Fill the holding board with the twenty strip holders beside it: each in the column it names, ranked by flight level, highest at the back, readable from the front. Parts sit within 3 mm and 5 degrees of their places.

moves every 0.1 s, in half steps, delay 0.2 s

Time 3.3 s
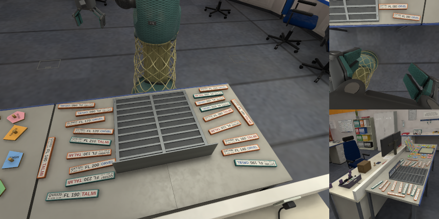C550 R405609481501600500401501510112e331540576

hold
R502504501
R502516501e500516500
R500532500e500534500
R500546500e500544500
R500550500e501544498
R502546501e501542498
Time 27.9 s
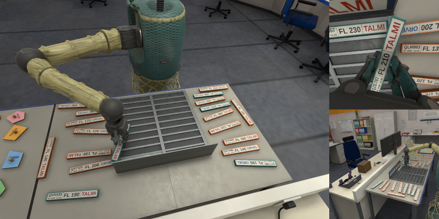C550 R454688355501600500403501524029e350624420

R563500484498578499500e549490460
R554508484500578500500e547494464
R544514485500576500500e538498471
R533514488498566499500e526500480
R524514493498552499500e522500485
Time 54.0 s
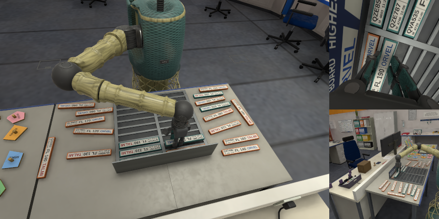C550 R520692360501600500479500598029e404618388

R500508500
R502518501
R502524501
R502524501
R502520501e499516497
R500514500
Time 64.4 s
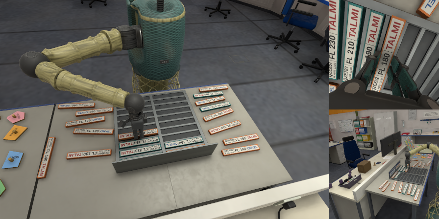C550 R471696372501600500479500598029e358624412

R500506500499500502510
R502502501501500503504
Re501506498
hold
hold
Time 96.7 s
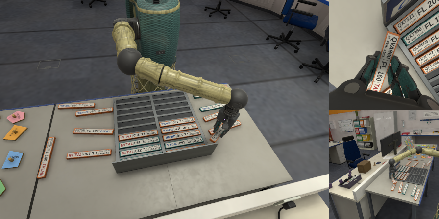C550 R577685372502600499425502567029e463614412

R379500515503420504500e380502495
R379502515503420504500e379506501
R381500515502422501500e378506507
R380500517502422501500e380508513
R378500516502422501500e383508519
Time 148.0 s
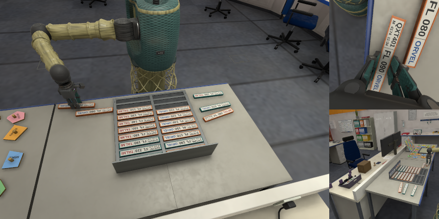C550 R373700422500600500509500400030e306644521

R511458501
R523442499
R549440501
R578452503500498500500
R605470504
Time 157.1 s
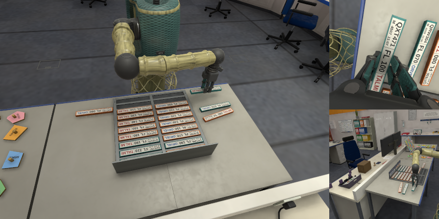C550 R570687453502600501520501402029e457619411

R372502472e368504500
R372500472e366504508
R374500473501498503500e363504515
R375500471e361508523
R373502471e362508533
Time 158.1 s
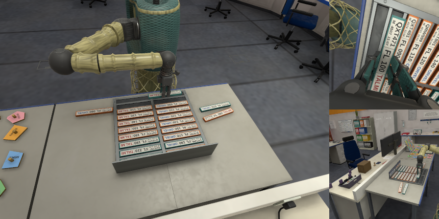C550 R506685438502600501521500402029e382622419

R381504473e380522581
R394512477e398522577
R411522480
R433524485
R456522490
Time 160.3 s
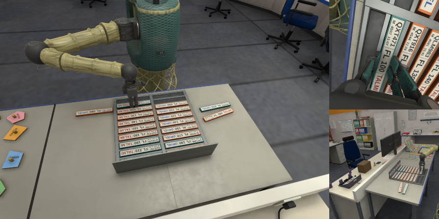C550 R458698427502600501522500402029e340632449

R500500500
hold
hold
hold
hold
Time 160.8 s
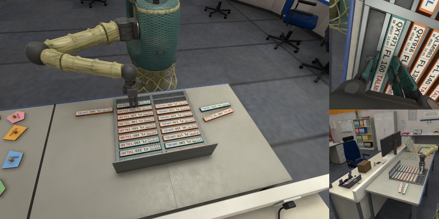C550 R458699427501600501522500402034e340633449

hold
R502492501
R499482502
R492464498
R480452496
R454458489
R429470480500502500507e452506560
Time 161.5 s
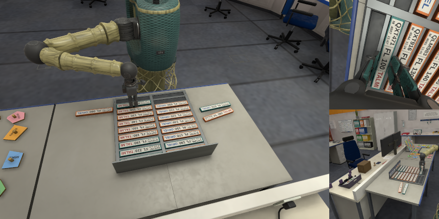C550 R458694427502600501521500402034e339631450

R403484473e441514580
R387496469e438520591
R385500470
R386500471
R397502472
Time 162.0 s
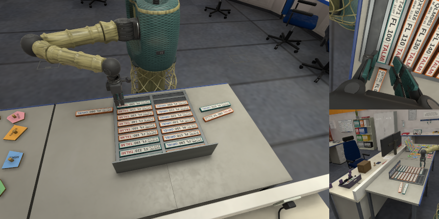C550 R439687421502600500521500402041e325633468

R409504474
R424512480
R440520484499502502500
R460522490
R474518493
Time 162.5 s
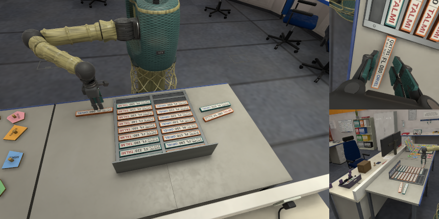C550 R409689413502600500521500402041e314637488

R487510495
R496504498
hold
R502500501
hold
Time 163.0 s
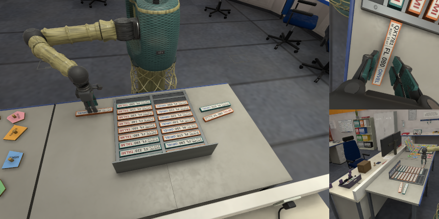C550 R402693411502600500520500402041e313638493

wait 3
R502498501
hold
hold
R503508499
R503516499
R500522500
R500524500
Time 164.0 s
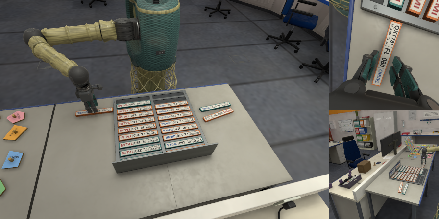C550 R402694411501600500520500402041e313638492

R502520501
R503514499
hold
R502502501499500502482
hold
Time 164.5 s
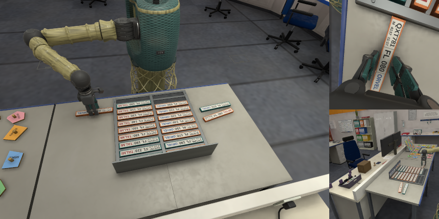C550 R402699411501600500520500402041e313638492

hold
R500500500
R500498500
R502492501
R504480502500500500490
R510458503
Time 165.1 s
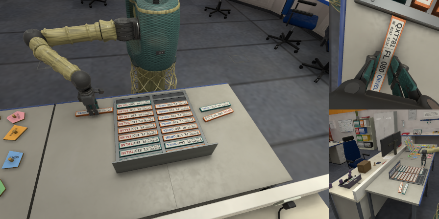C550 R402700411501600500520499402030e313638492

R522442505
R548444512
R576456520502500501500
R603474523e531488426
R621490528
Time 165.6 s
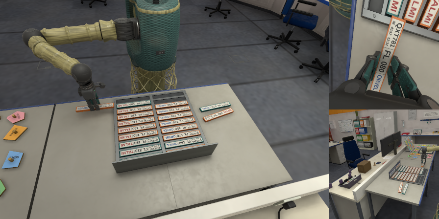C550 R408689412501600499520499402030e314636489

R629498530
R631498531
R631500534e571480397
R634500533e582482394
R634500533501498498500e596482393
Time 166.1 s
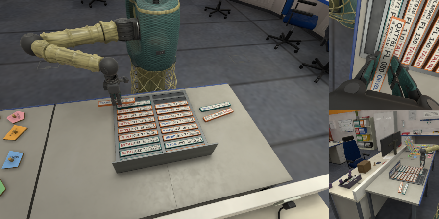C550 R440685420500600500520500402030e328631464

R632500532e605478397
R632500532e614480402
R633498531e624482408
R631500531e628484417
R626504531e625486428
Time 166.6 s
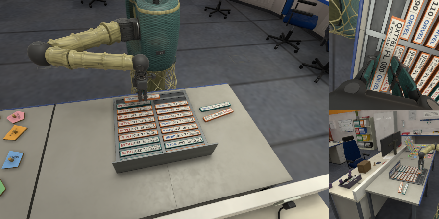C550 R476685430500600501521501402030e356625435

R613512526e615496441
R595520521e599502455
R571522515499498497500e575506470
R548522512e553512481
R527514505e528508490
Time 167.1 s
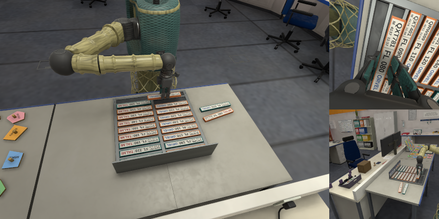C550 R507688438500600501521501402030e389623417

R512508502
hold
hold
hold
hold
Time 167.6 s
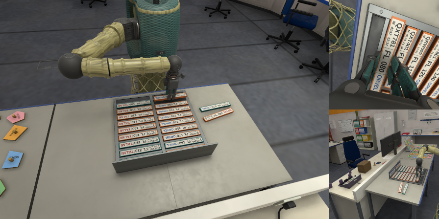C550 R515691440501600501521501402030e397624414

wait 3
R500508500
R500518500
R502524501
R502524501
R502518501
R500512500e503514499
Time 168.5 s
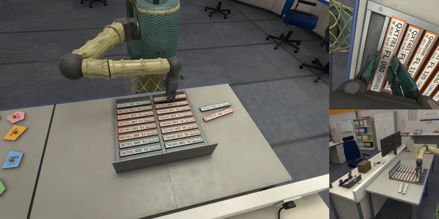C550 R515695440501600501522501402030e397626413

R500508500
R500504500500500500510
R500500500500500500504
hold
hold
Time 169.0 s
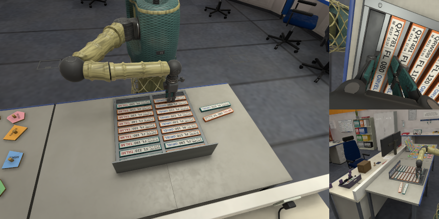C550 R515698439501600501521501402030e397628413

hold
hold
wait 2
R502492501
R502482501
R509466500
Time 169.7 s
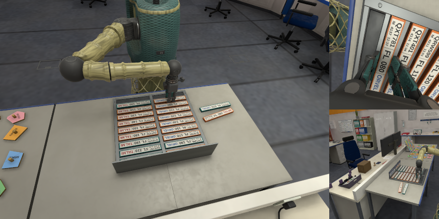C550 R515698439501600501521501402034e397628413

R522452496e520476497
R551456493e551480489
R579470488502498501507e582484483
R606484484500496500500e606490480
R626496481500496500500e626496481
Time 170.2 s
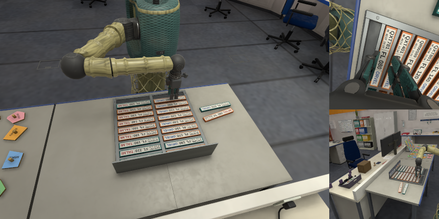C550 R520689439501600501521501402034e403623412

R635500481500496500500e630502486
R637502481e633502494
R636502480499496497500e629506501
R630504481e623508507
R614512482496496498500e604510510
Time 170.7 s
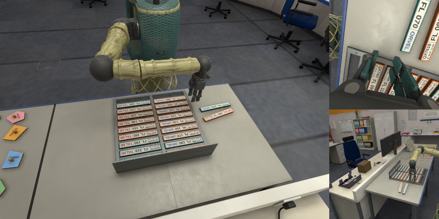C550 R554687434500600502525502403041e436622408

R597522484496496498500e591516512
R574526490e567518511
R549524492499498497500e545514508
R528514495e520508504
R511506497
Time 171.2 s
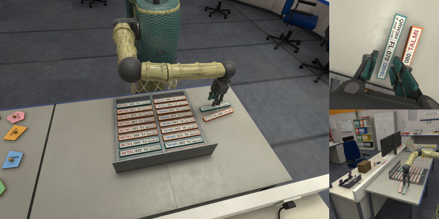C550 R583691430500600502528501404041e464625411

R503502499
hold
hold
hold
R500508500
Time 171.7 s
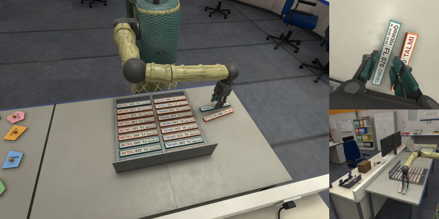C550 R587693429501600501529501404041e467626412

R500518500
R499524502
R499526502e501520498
R500522500
R500516500
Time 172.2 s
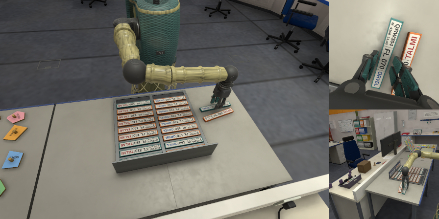C550 R587697429501600501529501404041e467627412

R500508500
R500502500500498500482
R500500500
hold
hold
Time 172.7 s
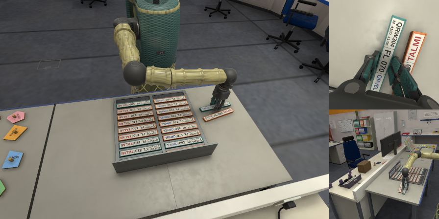C550 R587700429501600501529501404030e468630411

hold
R500492500
R499480502500500500490
R492460502e491480500
R481446506e479474498
R458450511500502500500e458472493
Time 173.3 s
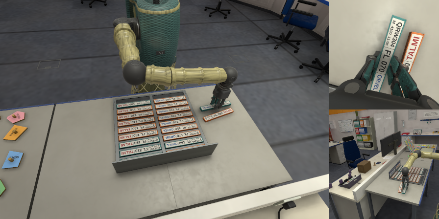C550 R587697429501600501529501404030e467629412

R433462519e439476490
R411478527500504500500e418486488
R394492532e402492488
R385498533502502501500e396494492
R382500534503504504500e394496495
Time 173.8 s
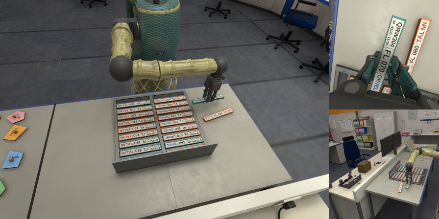C550 R572687433502600500528500404029e453622409

R381500536e395496501
R383500537501504503500e391496505
R384500535e392498510
R387504533502502501500e398502516
R401510529504504502500e409506517
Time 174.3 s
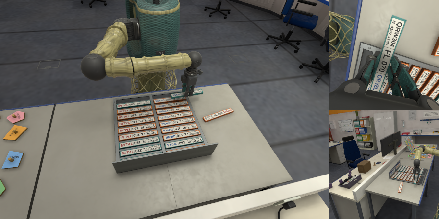C550 R540687442502600500525500403029e424621409

R416516525e421510517
R438520519501502503500e443512513
R458518514e466512509
R477512508502502501500
R491506504500502500500
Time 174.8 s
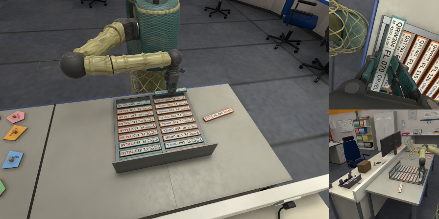C550 R514690450502600501522501402029e400623413

R497502501
hold
hold
R500508500
R500518500
R500524500
